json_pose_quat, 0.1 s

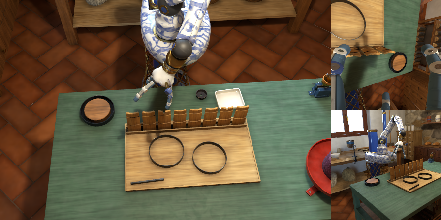R 484 -111 276, 18 -48 -86, -48 -80 35, 142, tips 0 -82 147, 71 41 147, -71 41 147. Base. Camera 1311 -118 1442, -54 4 -84, 8 100 0
{"arm": {"position": [0.484, -0.111, 0.276], "rotation": [0.223, 0.937, -0.223, 0.147], "gripper": 0.142, "thumb": [0.000, -0.082, 0.147], "index": [0.071, 0.041, 0.147], "middle": [-0.071, 0.041, 0.147]}, "base": [0.000, 0.000, 0.000]}

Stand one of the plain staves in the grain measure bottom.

{"arm": {"position": [0.472, -0.137, 0.295], "rotation": [0.320, 0.907, -0.243, 0.128]}}
